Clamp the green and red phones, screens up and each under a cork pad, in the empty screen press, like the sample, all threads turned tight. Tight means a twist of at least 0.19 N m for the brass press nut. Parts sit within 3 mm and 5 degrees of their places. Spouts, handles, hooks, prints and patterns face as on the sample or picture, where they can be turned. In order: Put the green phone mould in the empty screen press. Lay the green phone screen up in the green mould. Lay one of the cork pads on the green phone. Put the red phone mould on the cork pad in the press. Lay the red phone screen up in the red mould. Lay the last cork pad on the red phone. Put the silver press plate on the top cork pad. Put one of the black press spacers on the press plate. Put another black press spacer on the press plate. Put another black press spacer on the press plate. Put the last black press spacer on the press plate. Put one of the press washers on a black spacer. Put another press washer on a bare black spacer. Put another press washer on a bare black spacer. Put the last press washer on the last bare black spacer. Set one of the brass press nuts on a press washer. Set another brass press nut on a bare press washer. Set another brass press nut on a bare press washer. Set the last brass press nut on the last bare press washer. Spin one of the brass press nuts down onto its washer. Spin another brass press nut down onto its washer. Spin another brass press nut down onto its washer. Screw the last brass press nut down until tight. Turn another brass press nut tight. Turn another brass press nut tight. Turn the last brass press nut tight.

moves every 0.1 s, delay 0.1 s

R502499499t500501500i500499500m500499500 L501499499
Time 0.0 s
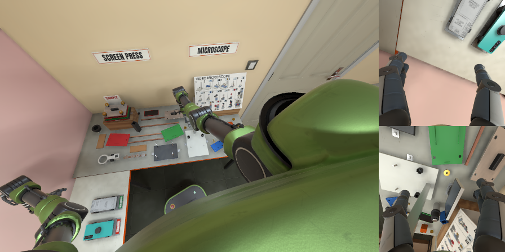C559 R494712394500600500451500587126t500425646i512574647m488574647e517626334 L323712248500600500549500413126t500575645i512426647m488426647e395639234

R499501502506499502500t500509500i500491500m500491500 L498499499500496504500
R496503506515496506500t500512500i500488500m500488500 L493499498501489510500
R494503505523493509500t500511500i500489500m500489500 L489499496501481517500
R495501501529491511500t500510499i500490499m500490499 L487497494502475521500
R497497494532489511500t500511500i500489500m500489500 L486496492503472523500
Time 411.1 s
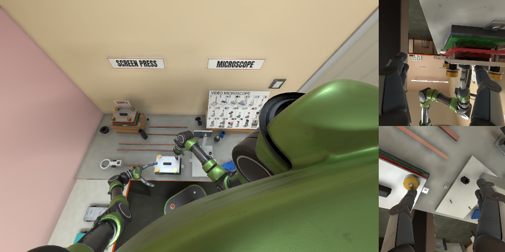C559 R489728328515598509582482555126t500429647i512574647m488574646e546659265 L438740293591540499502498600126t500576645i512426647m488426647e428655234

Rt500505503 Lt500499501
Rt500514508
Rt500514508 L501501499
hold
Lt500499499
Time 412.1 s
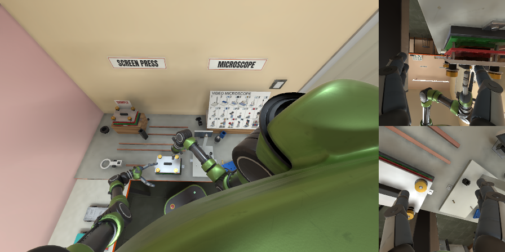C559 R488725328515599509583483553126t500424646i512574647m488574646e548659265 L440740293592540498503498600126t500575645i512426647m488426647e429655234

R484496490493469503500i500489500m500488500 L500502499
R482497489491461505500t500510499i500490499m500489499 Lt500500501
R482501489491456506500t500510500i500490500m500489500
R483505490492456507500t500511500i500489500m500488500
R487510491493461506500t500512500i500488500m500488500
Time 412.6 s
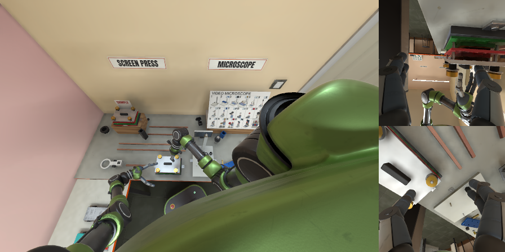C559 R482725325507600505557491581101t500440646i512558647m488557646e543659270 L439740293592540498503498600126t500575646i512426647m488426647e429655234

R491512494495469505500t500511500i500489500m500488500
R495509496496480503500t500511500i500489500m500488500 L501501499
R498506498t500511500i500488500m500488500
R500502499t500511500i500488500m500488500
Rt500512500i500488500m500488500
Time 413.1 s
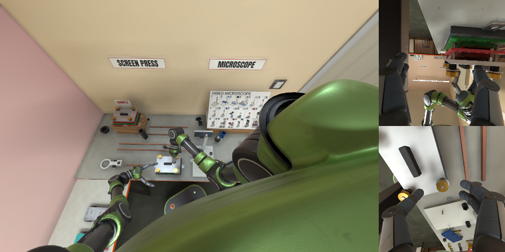C559 R479728323500600500521500598063t500458646i512539647m488538647e538658276 L440740293592540498503498600126t500575646i512426647m488426647e429655234

Rt500512500i500488500m500489500 L501502499t500500499
Rt500507500i500495500m500495500
Rt500506500i500495500m500496500
Rt500503499i500497499m500497499
Rt500504500i500496500m500497500 L500501499
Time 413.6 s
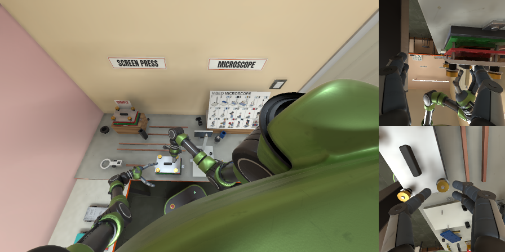C559 R479729323500600499521500598039t500471646i512528647m488527647e538658276 L440740293592540498503498600126t500575645i512426647m488426647e429655234

R500504500t500506500i500495500m500495500
R500509500i500495500
R500513500t500505500i500495500m500495500 L500502499t500500501
R501514499t500506500i500495500m500495500
R501510499t500506500i500495500m500495500
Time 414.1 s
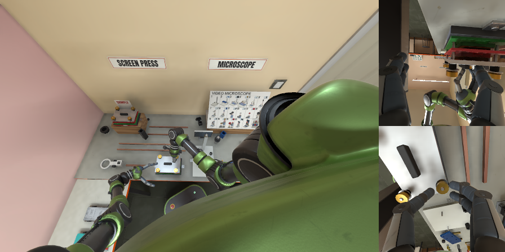C559 R479731323500600499521501598027t500478646i512522647m488522647e538658276 L440740293592540498503498600126t500575645i512426647m488426647e429655234

Rt500506500i500495500m500495500
R500502500t500501500i500495500m500501500 L501501499
Rt500509497i500494498m500494498
Rt500520490i500485494m500485494
Rt500530483i500478490m500476490 L500502499
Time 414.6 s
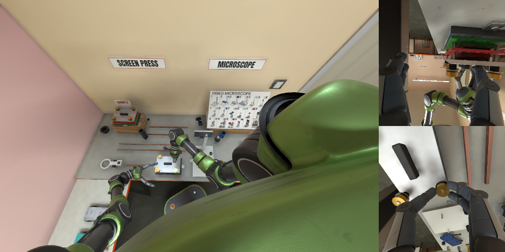C559 R479733323500600500521500598019t500482646i512517647m488518646e538658277 L440740293592540498503498600126t500575646i512426647m488426647e429655234

Rt500531482i500477489m500476489
Rt500530483i500477489
Rt500529484m500477490
hold
R501500501500504500500
R500500501500508500500
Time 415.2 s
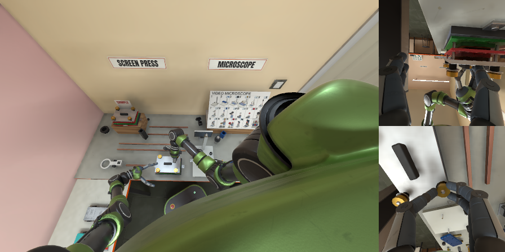C559 R479733323500600500521500598015t500484644i512516646m488516646e538658277 L439740293592540498503498600126t500575646i512426647m488426647e429655234

R500500501500512500500
R500500501501513500500
R501500500501514500500 Lt500499500
R501500501500514501500
R501500501500514501500
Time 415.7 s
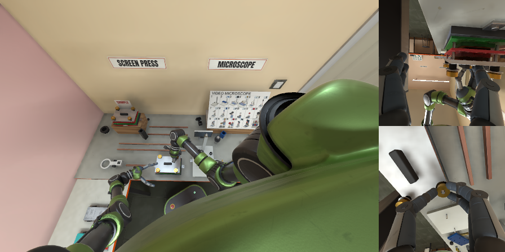C559 R478733323500600500534500594015t500484644i512516646m488517646e539658275 L439740293592540498503498600126t500575646i512426647m488426647e429655235

R501500501500514500500 Lt500499500
R500500501500511500500
R501500500500509500500
R501500501500507500500
R501500500500506500500
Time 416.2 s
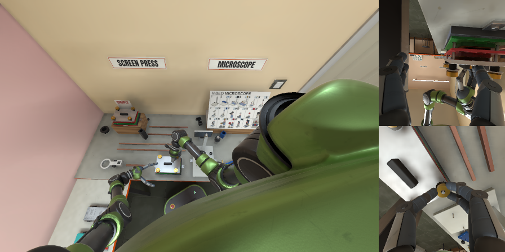C559 R478733323500600500548500588015t500484644i512516646m488516646e541659274 L439740293592540498503498600126t500575645i512426647m488426647e429655235

R501500500500505500500
R501500500500505500500
R501500501500505500500
R501500501500506500500
R501500501500506500500
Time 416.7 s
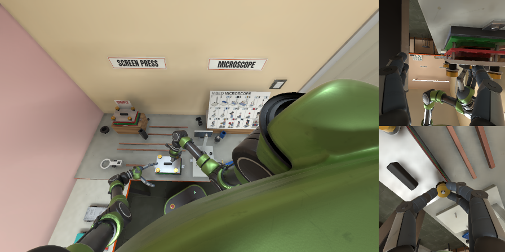C559 R478733323500600500553500585015t500484644i512516646m488516646e541659273 L440740293592540498503498600126t500575645i512426647m488426647e429655234

R501500500500505501500
R501500500500505500500
R501500501500506500500 Lt500499501
R501500501500508500500
R501500501500510500500
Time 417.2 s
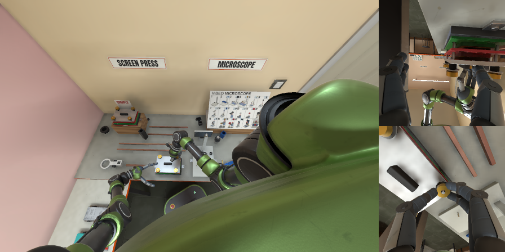C559 R478733323500600500559500581015t500484644i512516646m488516646e542659272 L439740293592540498503498600126t500575645i512426647m488426647e429655235

R501500500500510500500
R501500500500509500500
R501500500500507500500
R501500500500506500500
R501500500500505501500
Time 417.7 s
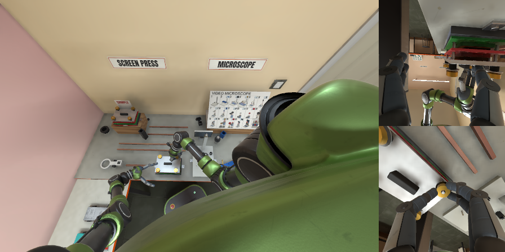C559 R478733323500600500567500574015t500484644i512516646m488516646e543659271 L439740293592540498503498600126t500575646i512426647m488426647e429655235

R501500500500505501500
R501500500500505500500
R501500500500505500500
R501500500500505500500
R501500500500506500500
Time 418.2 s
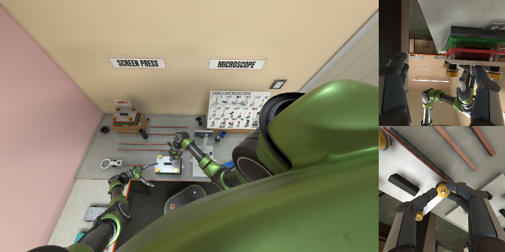C559 R478733323500600500572500570015t500484644i512516646m488517646e544659270 L439740293592540498503498600126t500575646i512426647m488426647e429655234

R501500500500506500500
R501500500500506500500
R501500500500508500500 Lt500499500
R501500501500510500500
R501500501500513500500
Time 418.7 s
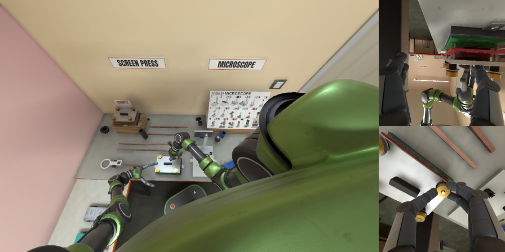C559 R478733323500600500576500565015t500484644i512516646m488517646e545659269 L439740293592540498503498600126t500575646i512426647m488426647e429655234

R501500501500514500500
R501500500500514500500
R501500500500514501500
R501500500500514501500
R501500500500514500500
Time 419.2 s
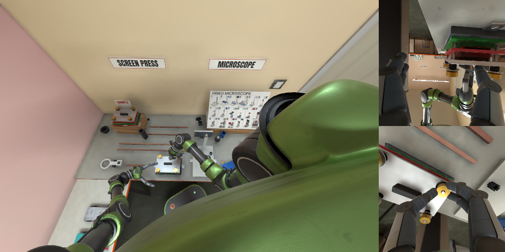C559 R478733323500600500587500550015t500484644i512516646m488517646e547659266 L439740293592540498503498600126t500575645i512426647m488426647e429655235

R501500500500512500500
R501500500501509500500
R501500500501507500500
R501500500500506500500
R501500500500506500500
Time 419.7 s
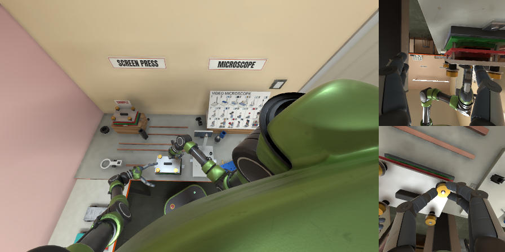C559 R478733323500600500593500538015t500484644i512516646m488517646e548659265 L440740293592540498503498600126t500575645i512426647m488426647e429655235

R501500500500505500500
R501500500500505500500
R501500500500505500500
R501500500500505500500
R501500500500505500500
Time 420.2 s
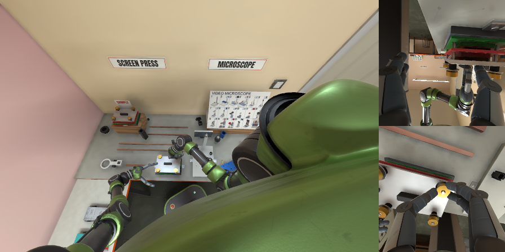C559 R478733323500600500595500532015t500484644i512516646m488517646e549659264 L439740293592540498503498600126t500575645i512426647m488426647e429655235

R501500500500505500500
R501500500500506500500 Lt500499501
R501500500500508500500
R501500500500511501500
R501500500500513501500
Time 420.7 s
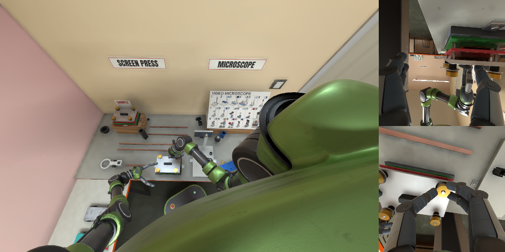C559 R478733323500600500597500525015t500484644i512516646m488517646e549659263 L439740293592540498503498600126t500575646i512426647m488426647e429655235

R501500500501513500500t500528485i500477489m500476489
R501500500501510500500
hold
hold
hold
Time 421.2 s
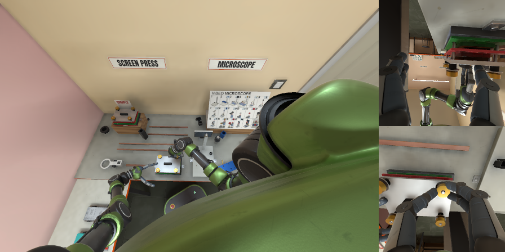C559 R478733323500600500599500513015t500484644i512516646m488516646e551658262 L439740293592540498503498600126t500575646i512426647m488426647e429655235

hold
R501500500500505500500
R501500500500509500500 Lt500500499
R501500500500512500500
R501500500500514500500
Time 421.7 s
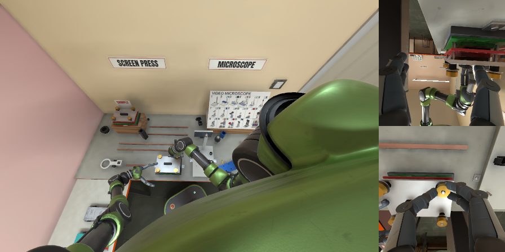C559 R478733323500600500600500506015t500484644i512516646m488516646e551658261 L440740293592540498503498600126t500575645i512426647m488426647e429655235

R501500500500514500500
R501500500500514501500
R501500500500514501500 Lt500499501
R501500500500514500500
R501500500500515500500
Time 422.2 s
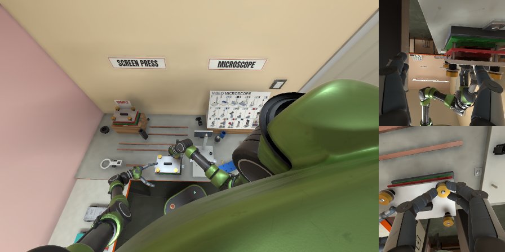C559 R478733323500600500599500490015t500484644i512516646m488516646e553658260 L439740293592540498503498600126t500575645i512426647m488426647e429655235

R501500500500515500500
R501500500500515500500
R501500500500514500500
R501500500500514500500
R501500500501514500500
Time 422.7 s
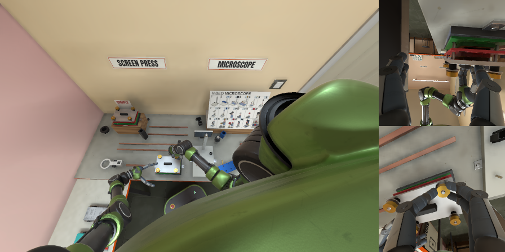C559 R478733323500600499595500470015t500484644i512516646m488516646e554658259 L439740293592540498503498600126t500575645i512426647m488426647e429655235

R501500500501514500500
R501500500501514500500
hold
R501500500500506501500
hold
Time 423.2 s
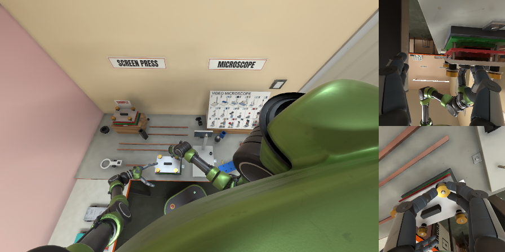C559 R478734324500600500590500456015t500484644i512516646m488517646e556658259 L439740293592540498503498600126t500575645i512426647m488426647e429655235

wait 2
R501499500t500522490i500482493m500481493
Rt500508497i500494498m500493498
Rt500499500i500501500m500501500
R501498500t500498500i500502500m500502500
R501495499500498500500t500497500i500503500m500503500
R501491498500493500500t500497500i500504500m500503500
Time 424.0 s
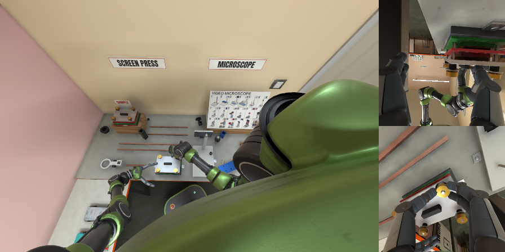C559 R478733324500600500589500455020t500481645i512517646m488519646e556658258 L439740293592540498503498600126t500575645i512426647m488426647e429655234

R501491498500484499500t500493500i500508500m500506500
R501493498500474500500i500506500m500505500
R500495499500465500500
R500497499500458501500
R499497499500455501500
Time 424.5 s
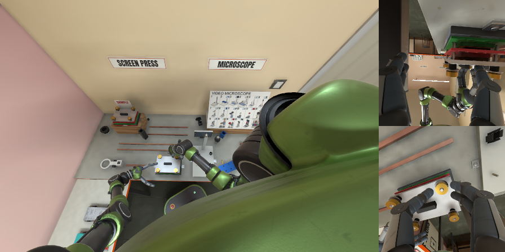C559 R479731323501600500598499482033t500474645i512525646m488525646e554658259 L439740293592540498503498600126t500575646i512426647m488426647e429655234

R499497499500453501500
R499497500500453500500
R500497500500453500500
R500497500500453500500
R500497499500453500500
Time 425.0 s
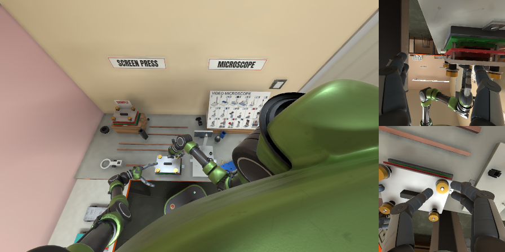C559 R478730323500600500590499543034t500474645i512525646m488525646e547659265 L439740293592540498503498600126t500575646i512426647m488426647e429655234

R500497499499455500500
R500497499499458500500
R501498499499465500500 Lt500500501
R501498499500472500500
R501498499500482500500
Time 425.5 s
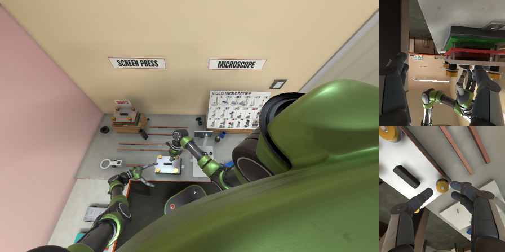C559 R479729323500600500553500585034t500474645i512525646m488525646e542659272 L439740293592540498503498600126t500575646i512426647m488426647e429655234

hold
L501501499t500500499
R500500500
L501502499
Lt500500499
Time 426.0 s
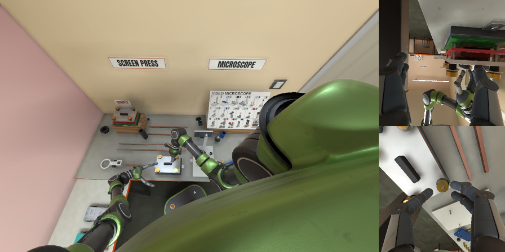C559 R479729323500600500542500591034t500474645i512525646m488525646e541659273 L439740293592540498503498600126t500575646i512426647m488426647e429655234

hold
hold
R500504499t500503500i500497500m500496500
R501509499t500504500i500496500
R501513499m500496500
R501514499t500504500i500496500m500496500 Lt500500501
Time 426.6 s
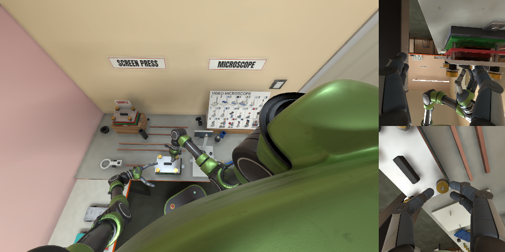C559 R479731323500600500542500591028t500477645i512522646m488522646e541659273 L440740293592540498503498600126t500575645i512426647m488426647e429655234

Rt500504500i500496500m500496500
R500506499i500496500m500496500 Lt500499501
Rt500504500i500496500m500496500
Rt500504500i500501500m500496500
Rt500504499i500497499m500497499
Rt500515493i500487495m500488495
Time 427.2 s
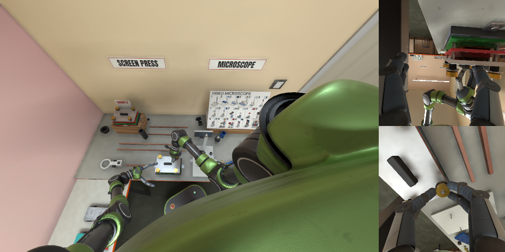C559 R478733323500600500542500591019t500482645i512518646m488518646e540659274 L439740293592540498503498600126t500575646i512426647m488426647e429655234

Rt500526486i500478491m500479491
Rt500524488i500480492
R500499500500504500500t500524488i500479492m500480492
R500499500500508500500m500479492
R500499500500511500500t500524487i500479491m500479491
R501499500500513500500t500526486i500478490m500477490
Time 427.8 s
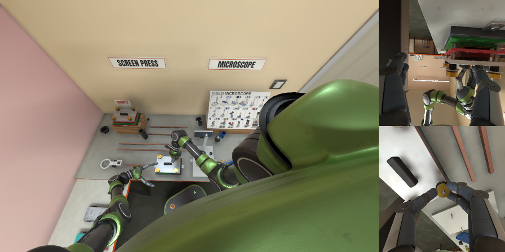C559 R479734322500600500545500589015t500484644i512516646m488516646e541659273 L439740293592540498503497600126t500575646i512426647m488426647e429655234

R501499500500514500500t500527485i500477490
R501500500500514500500
R501499500500512500500
R501499500500509501500
R501499500500507501500
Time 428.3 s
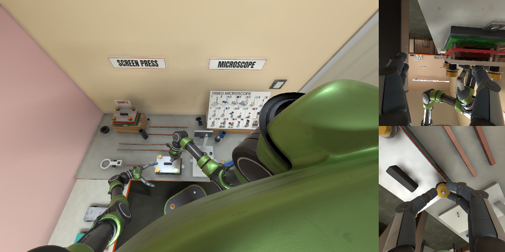C559 R478734323500600500560499580015t500484644i512516646m488516646e543659271 L440740293592540498503497600126t500575646i512426647m488426647e429655234

R501500500500499500500
hold
hold
hold
hold
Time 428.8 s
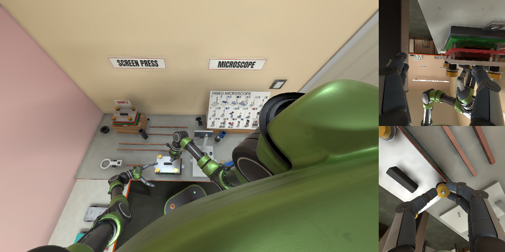C559 R478734323500600501560499580015t500484644i512516645m488516646e542659271 L440740293592540498503498600126t500575646i512426647m488426647e429655234

R501499500500505500500
R501499500500507500500
R501499500500507500500
hold
hold
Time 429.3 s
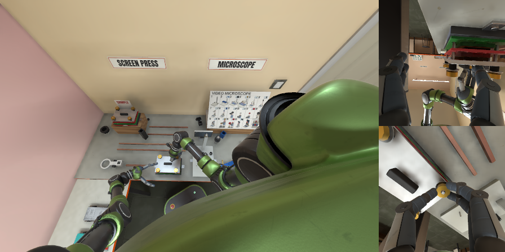C559 R478734323500600501563499578015t500484644i512516645m488516646e543659271 L440740293592540498503497600126t500575646i512426647m488426647e429655234

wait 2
Rt500514494i500488496m500487495
Rt500501500i500499500m500499500
Rt500499500i500501500m500501500
R501497499t500498500i500503500m500503500
R500489499t500497500i500504500m500503500
R499479497500498500500t500494500i500507500m500506500
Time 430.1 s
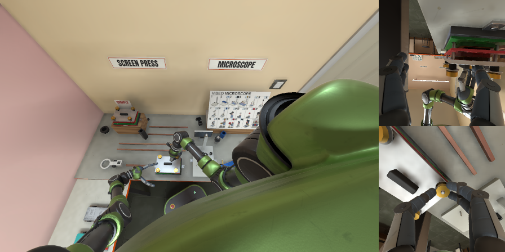C559 R478733323501600500564499577022t500480645i512519646m488519646e543659270 L440740293592540498503497600126t500575646i512426647m488426647e429655234

R490468492500489500500t500493500i500507500m500506500 L501501499t500500499
R480463484500479500500t500495500
R466469475500468500500t500498501
R457481467500460501500t500499501 L500502499
R452495463502455503500 Lt500500501
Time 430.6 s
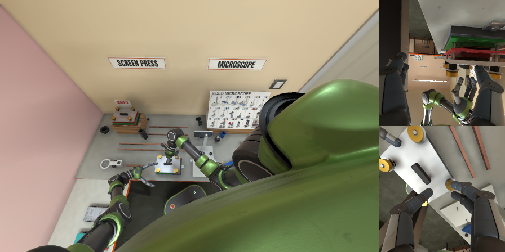C559 R472722318500600501546499589034t500474645i512526646m488525646e541659272 L439740293592540498503498600126t500575645i512426647m488426647e429655234

R451504462503454506500
R450511461503455506500
R452516462502459504500
R459518468499468499500
R469517477497477494500 L501501499
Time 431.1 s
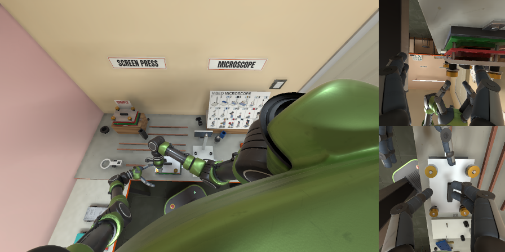C559 R451726302494600503484496599035t500473646i512526646m488525646e527657278 L440740293592540498503497600126t500575646i512426647m488426647e429655234

R481512487497487493500
R491506493
L501502499
hold
L501501499
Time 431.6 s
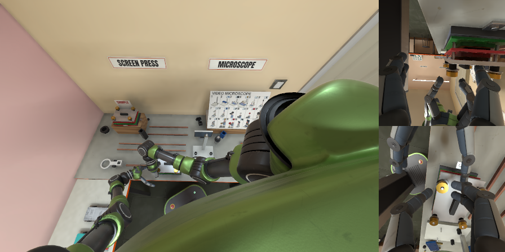C559 R446729299500600500472500596035t500473646i512526646m488525646e518654281 L440740293592540498503498600126t500575646i512426647m488426647e430655234

hold
Lt500499500
hold
R501500500t500504500i500497500m500496500 L501502499
R502504500t500505500i500496500
R502508500t500505500m500496500
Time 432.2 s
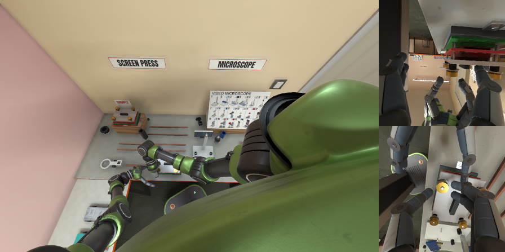C559 R446729299500600500472500596032t500475646i512525646m488524646e518654281 L440740293592540498503498600126t500575645i512426647m488426647e430655234

R502512500t500505500i500496500m500496500
R501513500t500505500i500496500m500496500
R501510500t500505500i500496500m500496500
Rt500502500i500496500m500496500
Rt500499500i500496500m500501500
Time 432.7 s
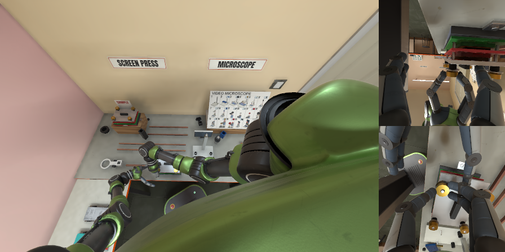C559 R446733299500600500472500596021t500481646i512519646m488519646e517654281 L440740293592540498503498600126t500575645i512426647m488426647e429655234

Ri500496500m500501500
Rt500502499i500501500m500499500
Rt500515495i500493498m500490497 Lt500498501
Rt500526488i500484493m500481493
R501500499500503500500t500530485i500479491m500478491
